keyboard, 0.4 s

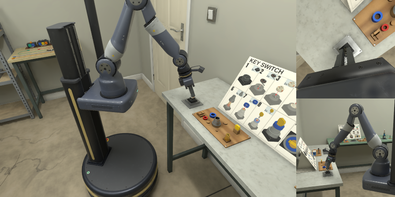R 214 554 871, 34 94 -2, -4 -1 -100, 10. Base. Camera 1417, -3 55 84, 100 6 0

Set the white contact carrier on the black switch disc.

> f4 x3
